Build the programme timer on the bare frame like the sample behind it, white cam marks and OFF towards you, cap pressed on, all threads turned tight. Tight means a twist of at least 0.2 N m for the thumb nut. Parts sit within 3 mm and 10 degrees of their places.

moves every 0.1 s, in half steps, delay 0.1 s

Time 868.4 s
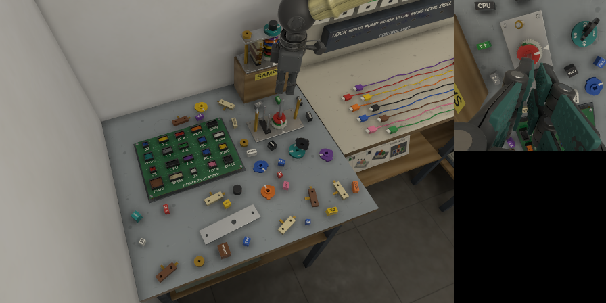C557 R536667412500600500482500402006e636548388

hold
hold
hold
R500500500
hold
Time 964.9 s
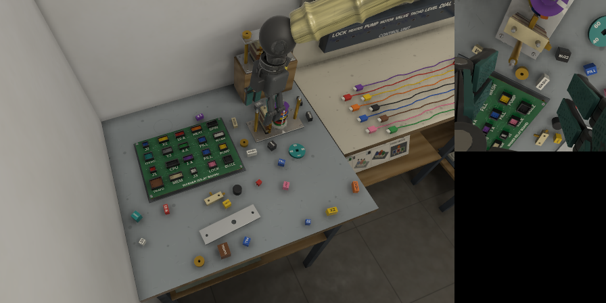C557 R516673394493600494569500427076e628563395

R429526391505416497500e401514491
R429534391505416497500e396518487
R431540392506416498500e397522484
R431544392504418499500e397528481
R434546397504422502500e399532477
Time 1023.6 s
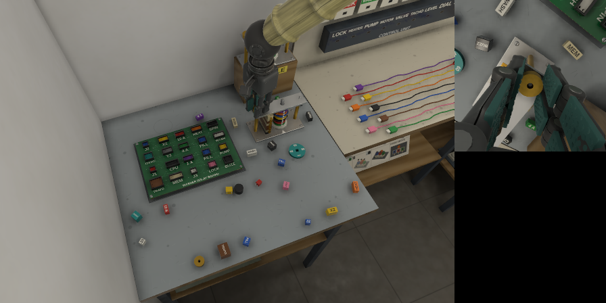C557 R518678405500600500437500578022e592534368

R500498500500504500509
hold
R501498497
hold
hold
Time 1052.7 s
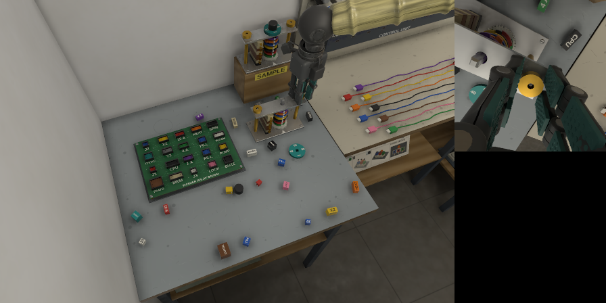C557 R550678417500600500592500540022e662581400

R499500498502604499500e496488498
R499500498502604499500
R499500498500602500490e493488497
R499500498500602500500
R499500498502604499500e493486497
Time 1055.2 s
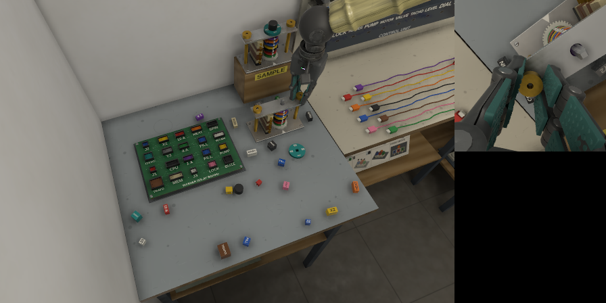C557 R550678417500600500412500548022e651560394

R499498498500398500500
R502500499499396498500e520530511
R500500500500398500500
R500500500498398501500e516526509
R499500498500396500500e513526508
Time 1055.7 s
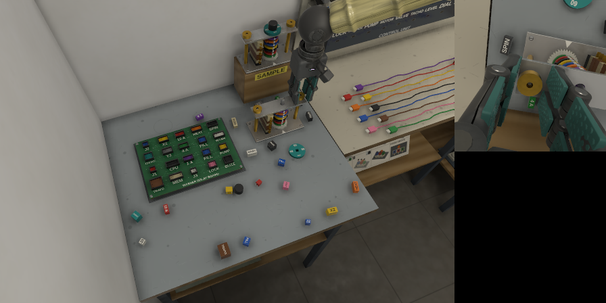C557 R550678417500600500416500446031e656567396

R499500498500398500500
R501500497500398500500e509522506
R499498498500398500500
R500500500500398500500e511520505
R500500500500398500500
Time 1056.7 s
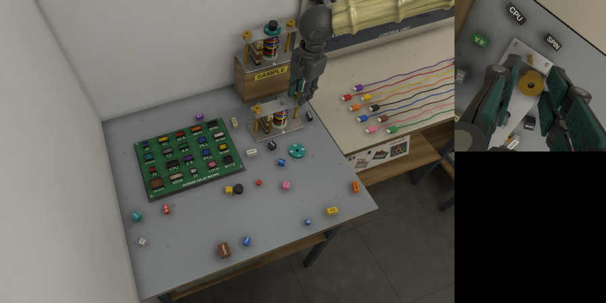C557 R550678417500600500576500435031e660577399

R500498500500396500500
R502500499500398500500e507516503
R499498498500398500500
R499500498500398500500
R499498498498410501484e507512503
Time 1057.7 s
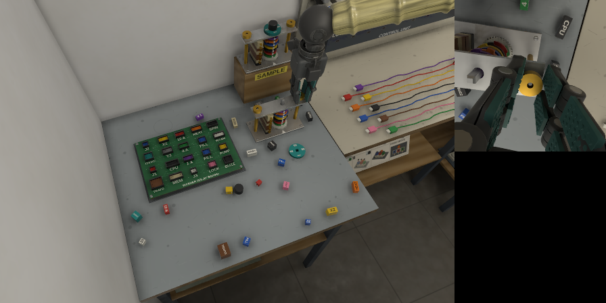C557 R550677417500600500600500502022e662580399

R499500498502602499490e493488497
R499500498502602499500
R499500498500602500500e493486497
R499500498500604500500
R499500498500604500500e493486497
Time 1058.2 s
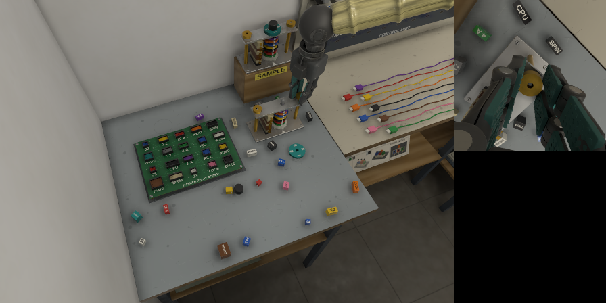C557 R550677417500600500557500418022e660575398

R499500498502602499500
R497500499502602499500e491486497
R497500499502604499500
R499500498500604500500e489484495
R499500498500602500500
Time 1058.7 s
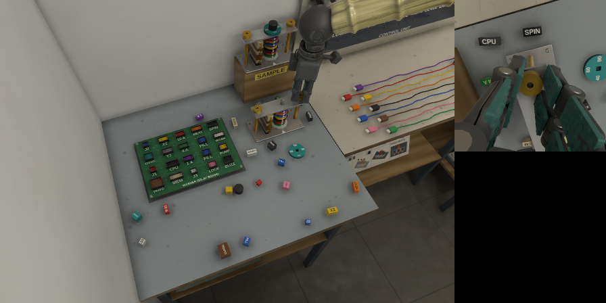C557 R550678417500600500454500411022e658571397

R499500498500602500500e489482495
R497500499502602499500
R497500499502602499500e485478493
R497500499502604499500
R499500498502602499500e483476493
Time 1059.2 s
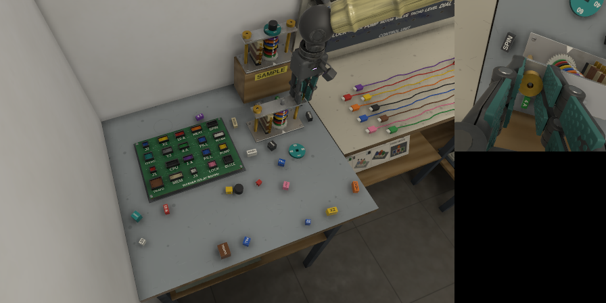C557 R550678417500600500401500489022e654565395

R499500498502602499500
R499500498500596500500e482474491
R497500499500560500500
hold
R497500499500504500500
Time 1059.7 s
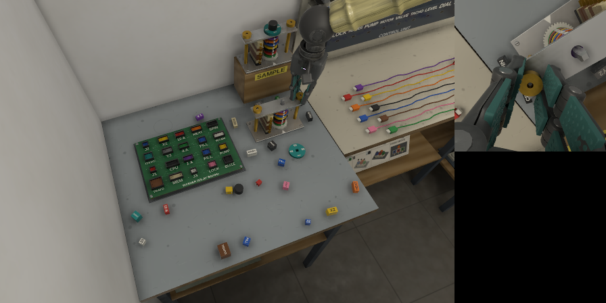C557 R550678417499600500414500551022e651560394

hold
R497500499500506500500
R497500499500528500500e493494497
R497500499500548500500
R497500499500536500500
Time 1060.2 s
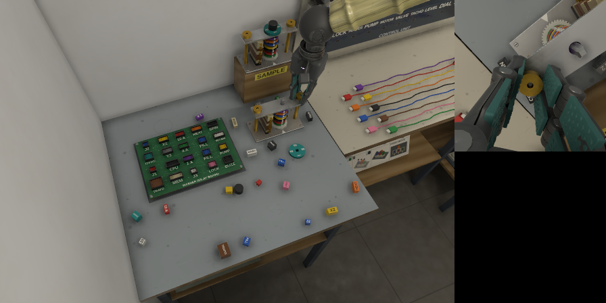C557 R550678417500600500425500566022e650558393

hold
hold
R499498498500502500510
R497498499500502500509
hold
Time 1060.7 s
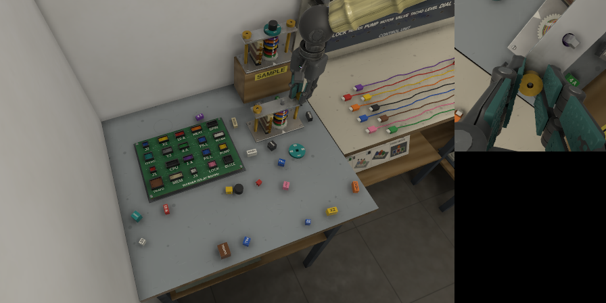C557 R550678417500600500429500570032e649557392

hold
R502500499
hold
hold
hold
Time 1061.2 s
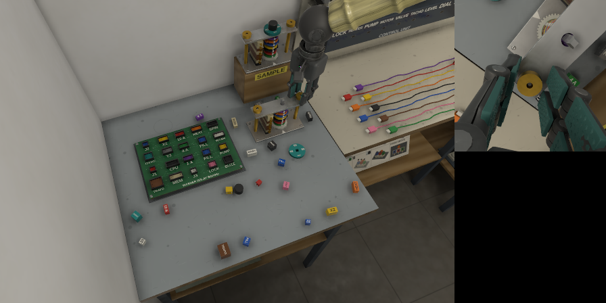C557 R550678417500600500429500570031e649557392

R498478497500496500540e509498499
R500460493500486500540e518492495
R501462480500458500539e522496497
R497476468500432500500e520508501
R497492463500418500500e515514504
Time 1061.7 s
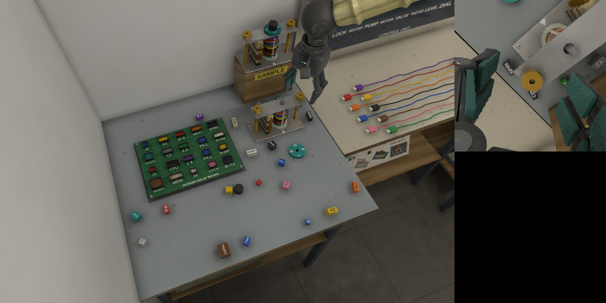C557 R550670413500600500411500546072e654557392

R497504461500412500500e512518506
R497508461500412500500e508520509
R497512461500414500500e508522509
R497516461500414500500e504522509
R497520461499412498500e501522509
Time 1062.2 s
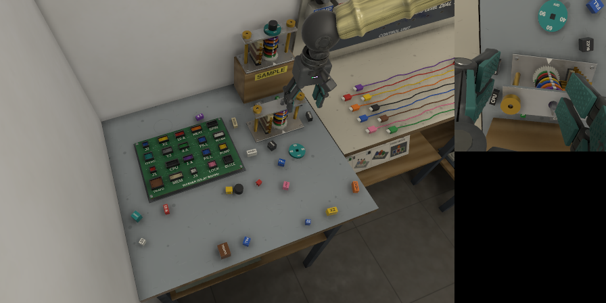C557 R549673403500600501406500465072e656562394

R498522462497412499500e498522508
R497524461498414501500e498522508
R497528461500414500500e495520511
R497532461500412500500e490520510
R498540462500414500500e488524511
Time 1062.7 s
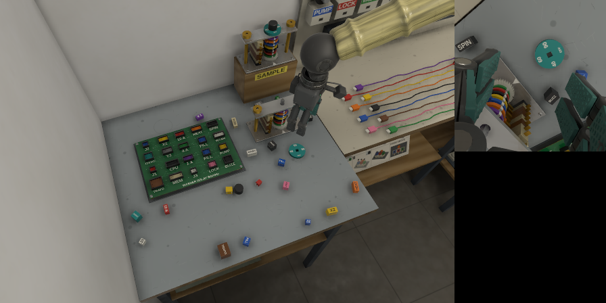C557 R548682391500600500472500404072e655568397

R498546462498418501500e485526510
R498546472498438501500e485526510
R499542481500462500500
R499524491500482500500
hold
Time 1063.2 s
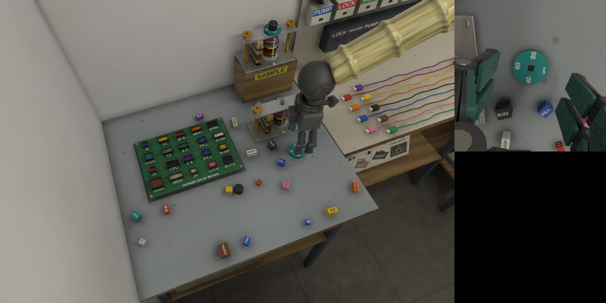C557 R548692386500600500514500401072e650573399

R500498500
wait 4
R500500500
hold
hold
hold
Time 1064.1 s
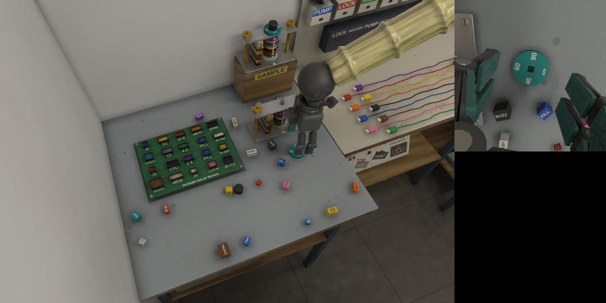C557 R548692386500600500513500401072e651573399

R499524498500500500485
R499550498
R499558498e480524509
R500550500e484526509
R502528499
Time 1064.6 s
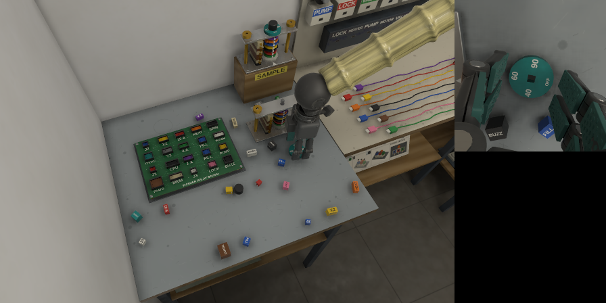C557 R548704386500600500513500401057e646578401

R499508498
R499500498
hold
R500498500500500500484
hold
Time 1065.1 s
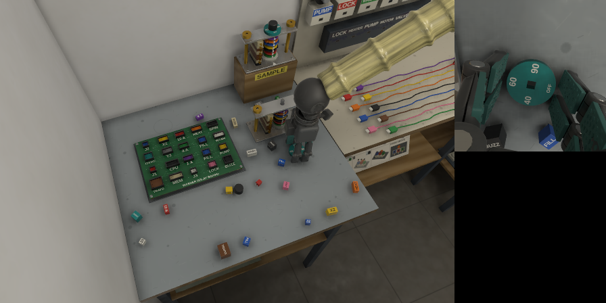C557 R548704386500600500513500401055e645578401

hold
hold
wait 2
R499474498500500500490
R500442500
R498408504e534462486
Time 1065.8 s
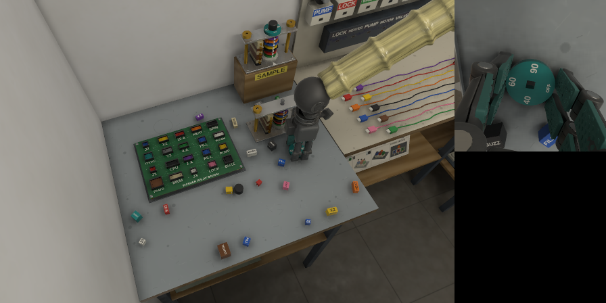C557 R548698387500600500513500401048e648575400

R494388509500498500500e540462484
R484384530500494500500e530464484
R475390551499492498500e515470487
R465406575499488498500e496476491
R458426590500486500500e478484496
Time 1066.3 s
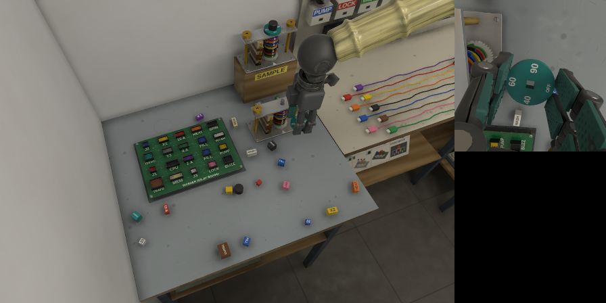C557 R543669398500600500520500402048e654566396

R459464584500486500500e466500504
R469502568502490499500e467512508
R481536540503494501500
R494554512
R499550498
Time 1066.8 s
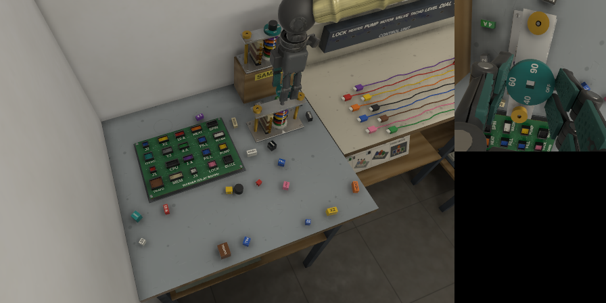C557 R536669413500600500527499404047e647569398

R501534497
R502518499
hold
hold
hold
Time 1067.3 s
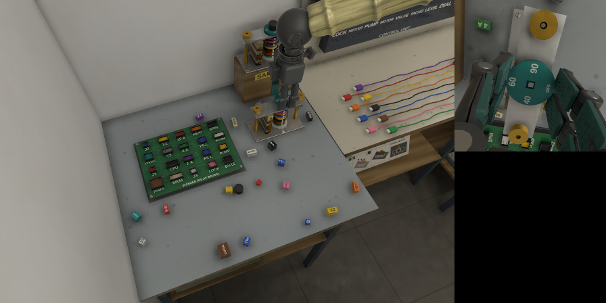C557 R536676412500600500527500404048e645571398

R499512498
R499522498e496514505
R500516500
R500504500
hold
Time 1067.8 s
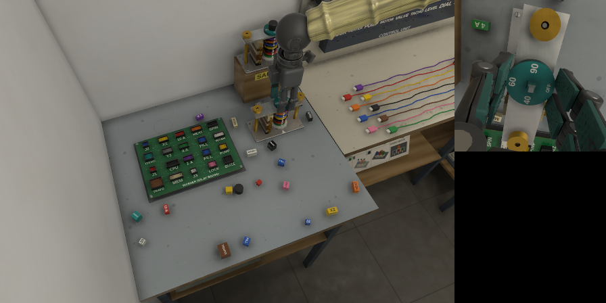C557 R536679412500600500527500404048e645572399

hold
R499500498500500500510
R500500500500500500509
hold
hold
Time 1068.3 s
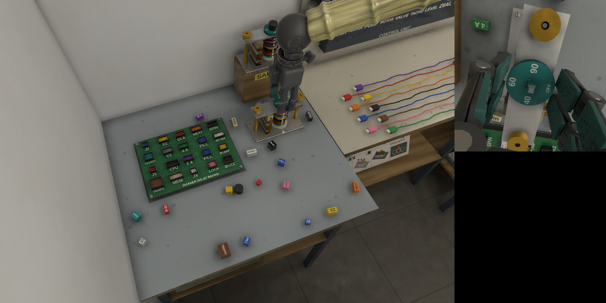C557 R536679412500600500527500404057e645572399

hold
hold
R498476497
R495456489
R481458462
R466472433e473478492
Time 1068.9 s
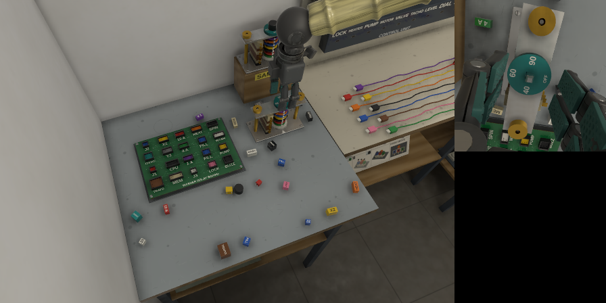C557 R534672407500600500527500404057e645568398

R453496411e452482494
R448516400e436488495
R447532395e426492495
R448540397e421498494
R447542398e414504491
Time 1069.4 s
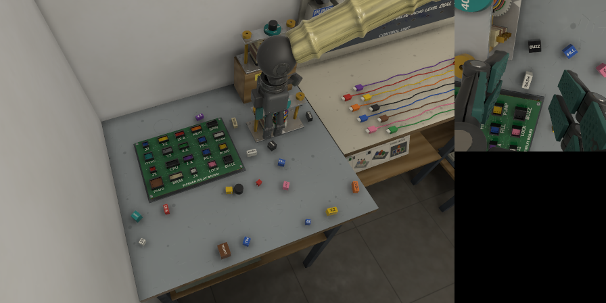C557 R520678380500600501527500404057e627565396

R448544400e412504488
R452548402e409508485
R455548407e414512484
R466538429e432512486
R477524453e454510490
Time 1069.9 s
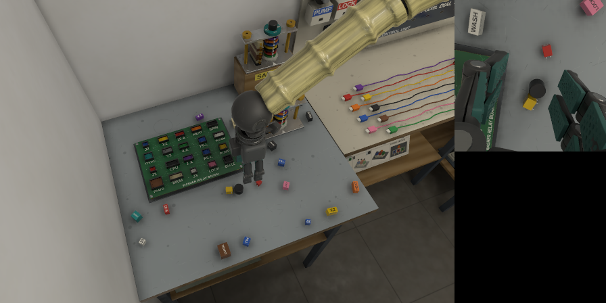C557 R508690356501600500527500404057e603567392

R489512476
hold
hold
hold
R500500500500500500477
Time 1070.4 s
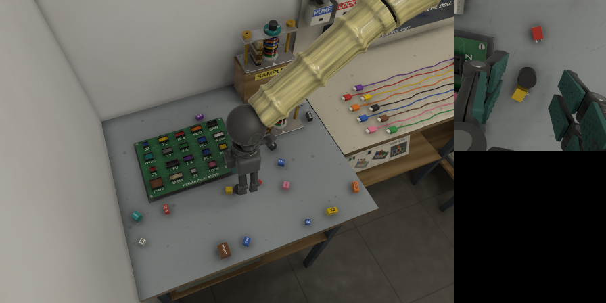C557 R507691355500600500527500404057e600568391

hold
hold
R500498500
R499496498
R493480497500506500500
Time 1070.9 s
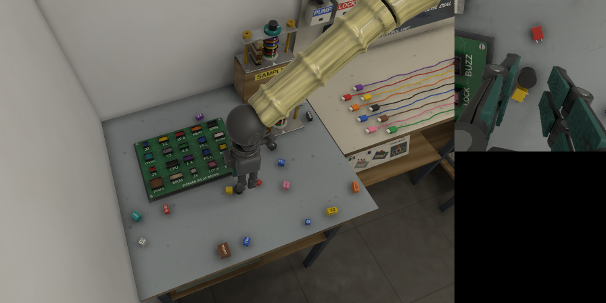C557 R507691354500600500527500404034e600568391

R489466495500512500500
R485462493500516500500
R483476493500518500500
R488518494500512500500e482512498
R496560498e475536505
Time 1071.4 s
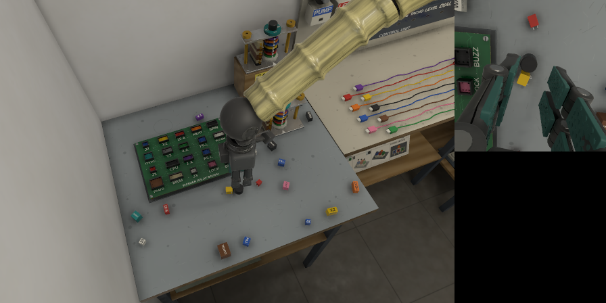C557 R504688353500600500515500401034e598564389

R500578500e473542507
R500572500e473538504
R502552499e480528502
R502534499e487518502
R500516500e494510502
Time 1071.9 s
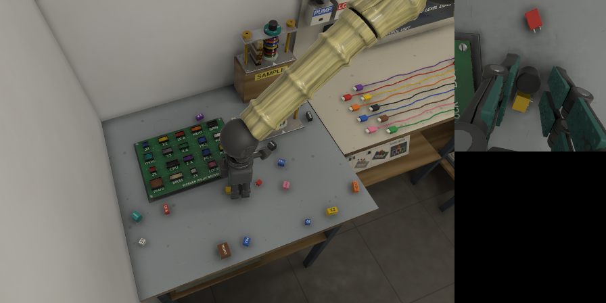C557 R504703353500600500515500401034e592573390

hold
R499500498
R499500498500500500482
hold
hold
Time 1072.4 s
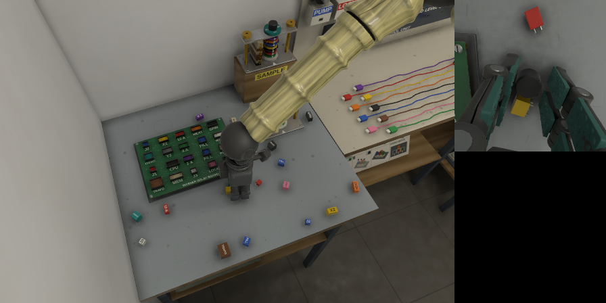C557 R503704353500600500515500401023e592574390

hold
hold
hold
R502476499500500500490
R500450500
R501432502e528466498
